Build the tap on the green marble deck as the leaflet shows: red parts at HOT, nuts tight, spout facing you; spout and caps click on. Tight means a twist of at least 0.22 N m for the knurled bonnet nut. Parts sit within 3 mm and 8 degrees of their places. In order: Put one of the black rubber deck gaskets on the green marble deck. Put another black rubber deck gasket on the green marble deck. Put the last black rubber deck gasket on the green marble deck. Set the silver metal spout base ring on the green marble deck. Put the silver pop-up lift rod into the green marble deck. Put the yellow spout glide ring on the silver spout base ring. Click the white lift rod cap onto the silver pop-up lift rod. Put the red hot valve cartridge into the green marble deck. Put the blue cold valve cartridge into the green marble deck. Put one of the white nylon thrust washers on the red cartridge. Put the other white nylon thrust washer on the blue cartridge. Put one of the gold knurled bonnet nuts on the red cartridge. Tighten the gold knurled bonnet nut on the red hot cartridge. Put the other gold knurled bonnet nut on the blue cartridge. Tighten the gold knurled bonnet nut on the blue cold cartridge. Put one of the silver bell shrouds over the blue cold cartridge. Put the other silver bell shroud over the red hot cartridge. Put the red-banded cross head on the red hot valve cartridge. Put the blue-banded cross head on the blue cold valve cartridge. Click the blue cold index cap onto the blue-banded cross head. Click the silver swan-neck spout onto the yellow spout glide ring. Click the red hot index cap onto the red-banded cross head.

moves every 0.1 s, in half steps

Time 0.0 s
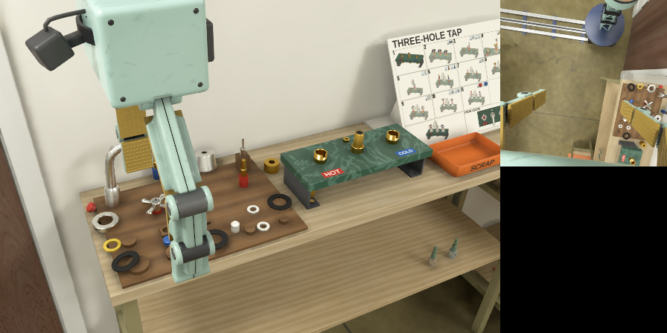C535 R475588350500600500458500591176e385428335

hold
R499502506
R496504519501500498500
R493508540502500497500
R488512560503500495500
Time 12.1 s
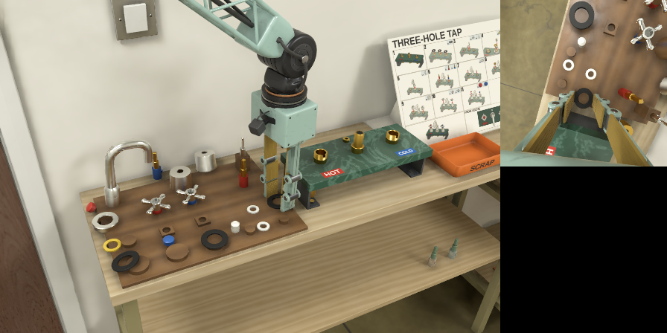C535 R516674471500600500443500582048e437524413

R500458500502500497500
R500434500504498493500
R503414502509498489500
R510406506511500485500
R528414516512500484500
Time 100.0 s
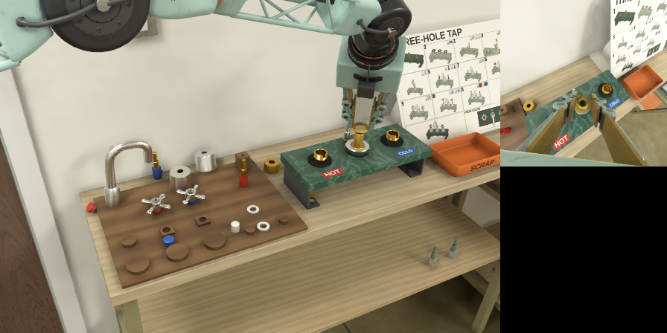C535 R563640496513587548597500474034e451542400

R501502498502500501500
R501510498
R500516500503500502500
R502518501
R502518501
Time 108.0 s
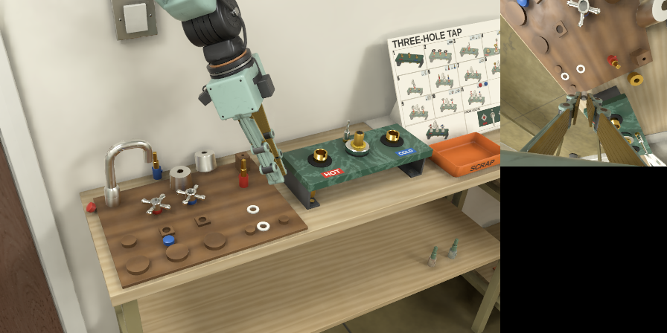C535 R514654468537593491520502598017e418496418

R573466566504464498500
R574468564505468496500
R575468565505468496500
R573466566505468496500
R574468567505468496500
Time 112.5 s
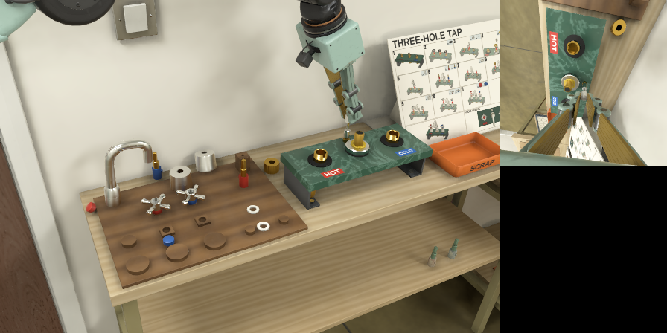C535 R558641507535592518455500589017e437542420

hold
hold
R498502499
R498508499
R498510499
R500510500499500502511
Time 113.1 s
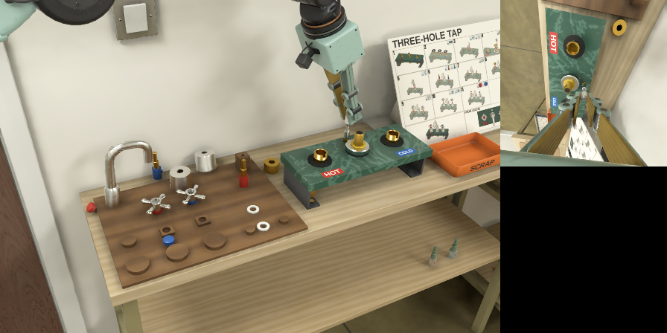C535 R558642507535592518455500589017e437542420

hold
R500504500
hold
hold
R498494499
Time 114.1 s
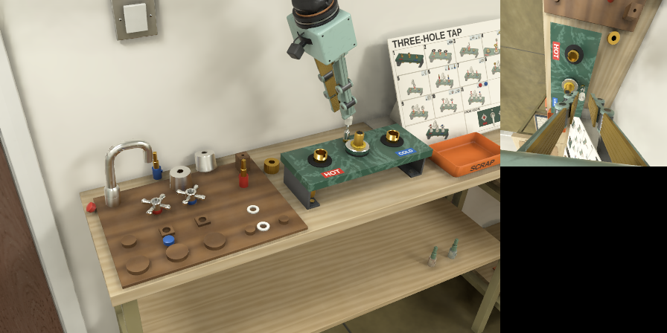C535 R550635505532593518452500588026e433526419

R409480474489486519500
R400492473486482524500
R400504473482480527500
R403510476480480526500
R412520476479480527500
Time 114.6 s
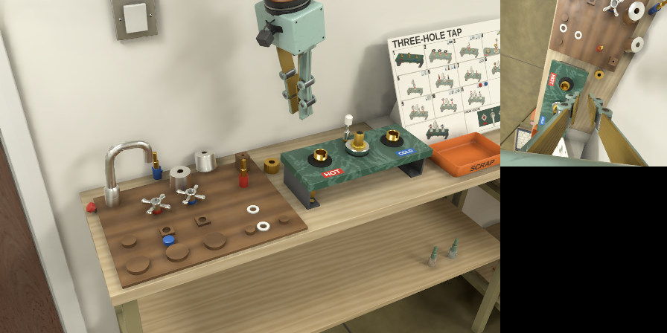C535 R528633498517598512441501580022e427510418

R418532477477478531500
R427542478476476530500
R431546483474476529500
R436546483473478526500
R443550483475480523500
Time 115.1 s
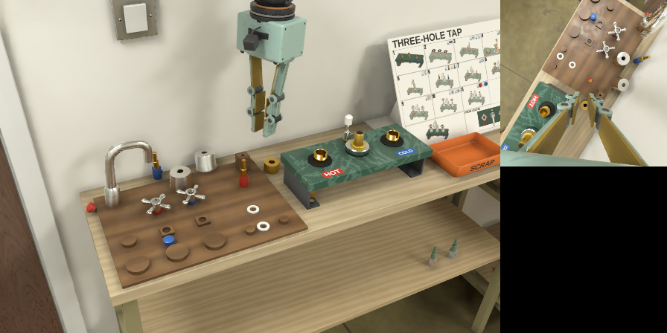C535 R506643492493599491424500565022e427523425

R454546484481484517500
R468540488487488511500
R482532492491494507500
R490522494
hold
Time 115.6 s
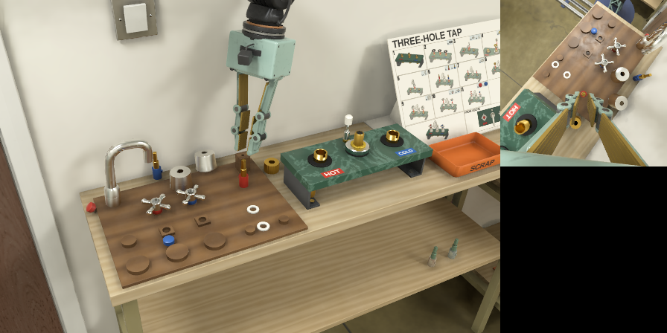C535 R498652489487597480418500558022e427533429

R500502500
hold
hold
R499506497
R498516496
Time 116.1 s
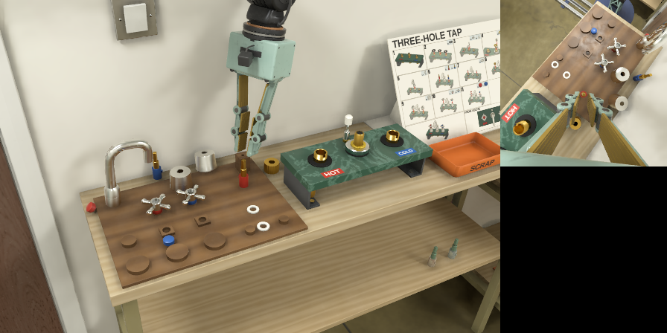C535 R498653489486597480418500558022e427534429

R497528494
R495536492
R495534492
R496526495
R498514499
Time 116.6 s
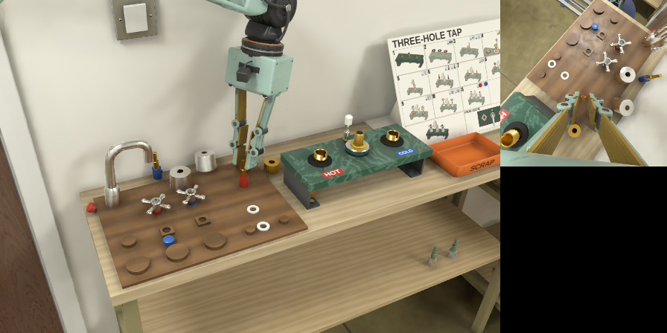C535 R497661487486597480418500558022e428536429

R498506499
hold
hold
hold
R500502500500500500478
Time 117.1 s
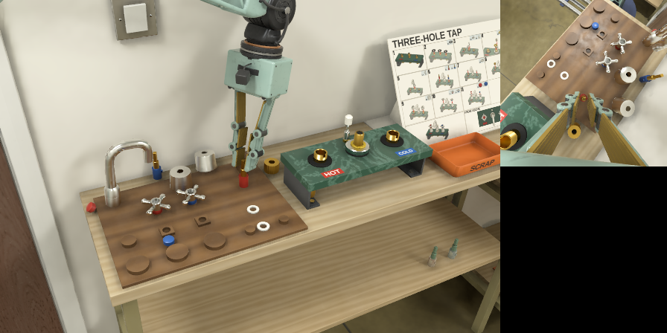C535 R497662487486597480418500558022e428536429

hold
hold
hold
hold
hold
R500492500
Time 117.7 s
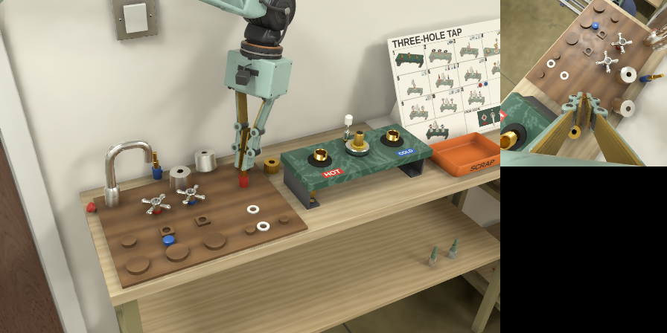C535 R497662487486597480418500558007e428536429

R503482499500502500500
R507470500500510500500
R512464500499522502500
R517460498499536502500
R524460498501546503500
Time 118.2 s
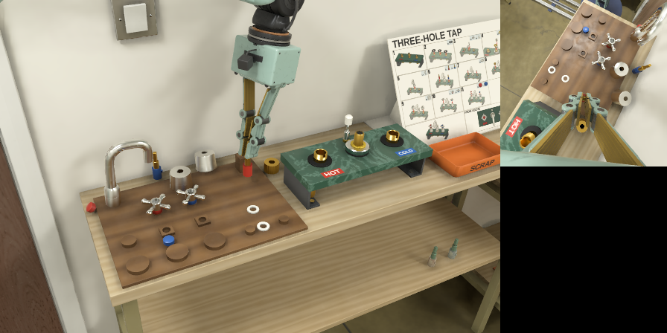C535 R500653487483597483432501573007e429535427

R530462497502554501500
R534464497502558501500
R533464499502560501500
R533466499501560503500
R536470498502560501500
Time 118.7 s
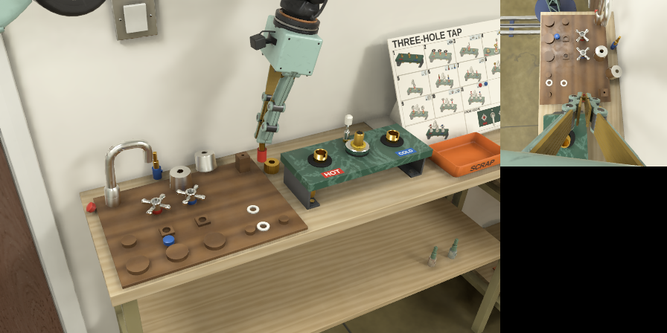C535 R509643487476597495480501598007e436539421

R539474497502560501500
R544478496502560501500
R548484498502558501500
R548488498500558500500
R548486498501558498500
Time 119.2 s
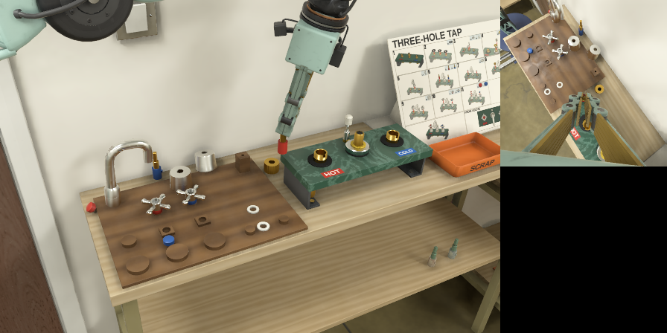C535 R519638486476597506530501595007e443545413

R548486498501560498500
R550486497501560498500
R549486499503560499500
R548486498503558499500
R549486499502556497500
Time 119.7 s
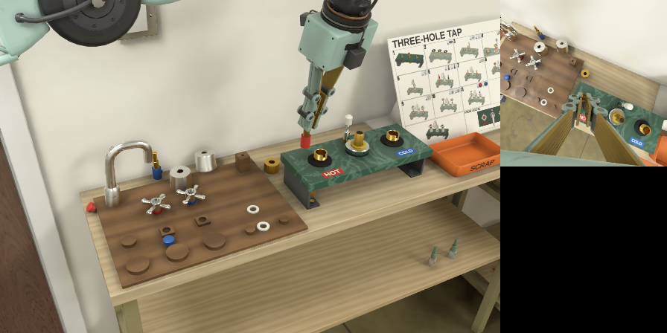C535 R533634485484597519579502561007e447544407

R547490500500554496500
R538496499500544496500
R528502500502532497500
R515510502501518498500
R506510501
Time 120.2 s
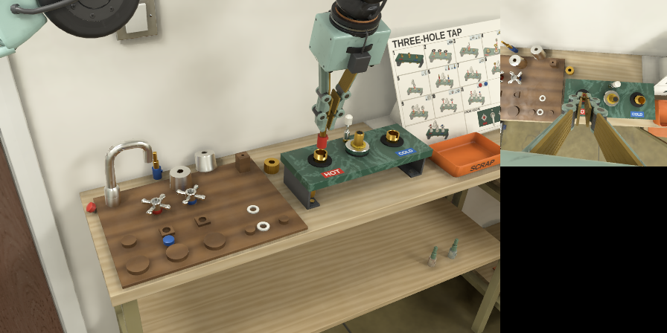C535 R540635485491597523594501534007e448540405

R502506501
hold
hold
R500500500500484496500
R500498500502466489500
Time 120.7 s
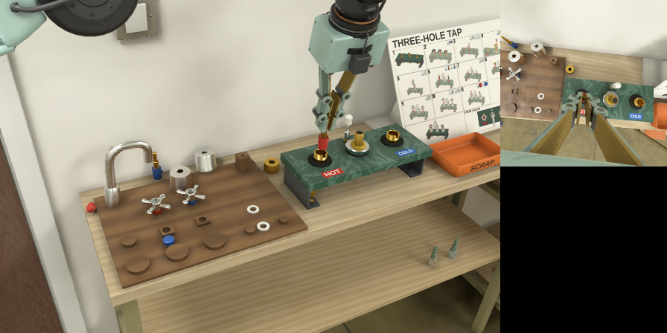C535 R541635485492597522591498542007e447540405

R497498501503448483500
R497496501502436480500
R500494500502430478500
R500496500500428479500
R498494499500428479500
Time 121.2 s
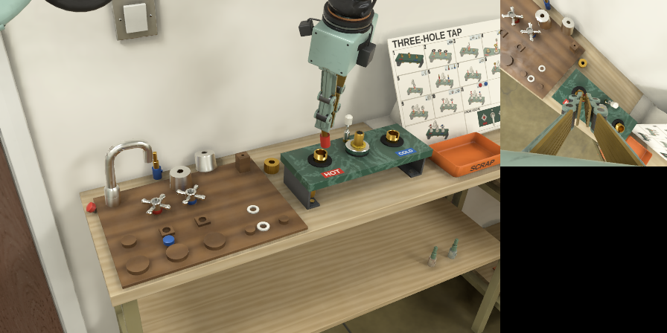C535 R540634485496598521548483586007e445533405

R500496500499428478500
R498496499498428480500
R499498502498428480500
R499496502498428480500
R498494499498428480500
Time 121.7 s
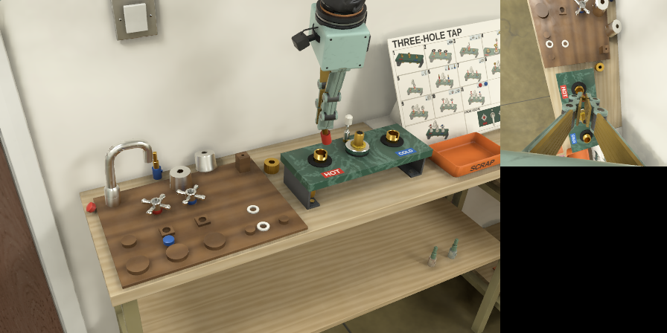C535 R540634485500598519486481597007e443527406

R500496500497430482500
R498500499495430481500
R499500502495428481500
R497496501494428483500
R500496500494428483500
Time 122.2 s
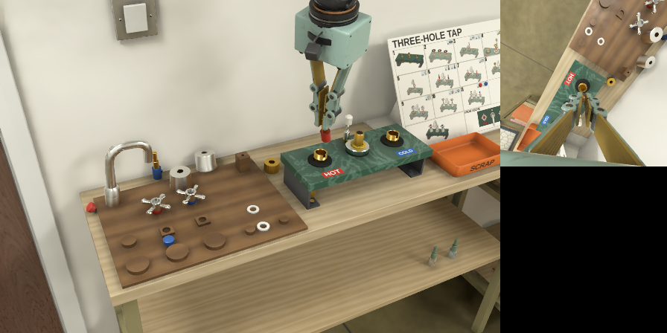C535 R540633485505598517426492566007e440522407

R498500499494428483500
R497500501492428482500
R499500502491428483500
R498498499491428483500
R501500498491430483500
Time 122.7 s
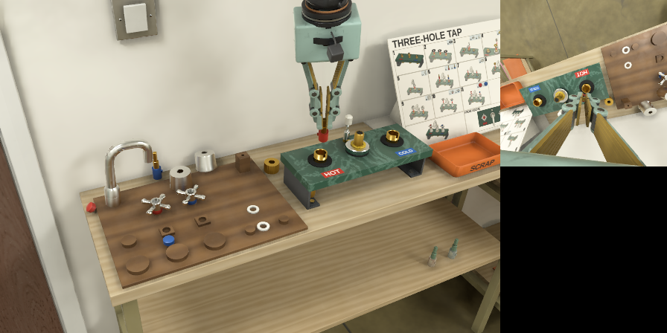C535 R539633485510598515401510497007e438518408

R498500499489428484500
R499502502489428484500
R499502502489428484500
R498500499488428486500
R498502499488428486500
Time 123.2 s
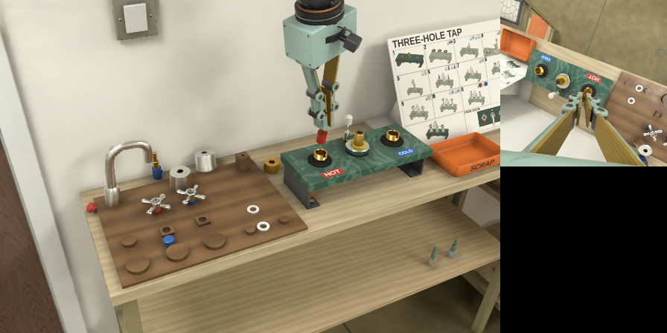C535 R539634485514598513428519434007e436515409

R499502502488430486500
R499502502488430486500
R499502502486428485500
R498502499485428486500
R498500499485430486500
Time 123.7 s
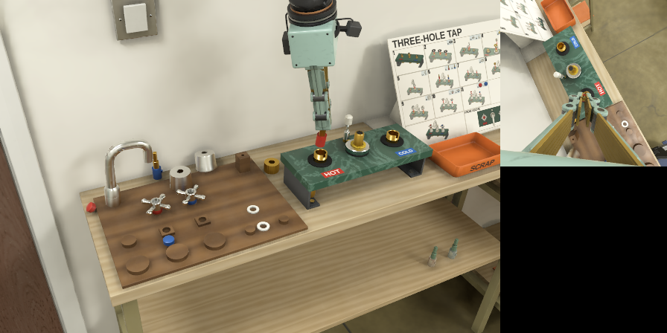C535 R539634485518598512488514402007e434512410

R500502500482430487500
R500504500482430487500
R500504500485442489500
R498502499491458492500
R498500499495478497500
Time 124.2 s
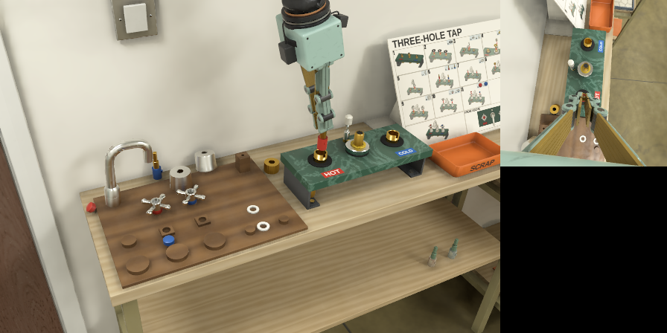C535 R539635485522597510538501407007e432510411

R500498500498492499500
hold
hold
R499502502
R499504502
R499508502
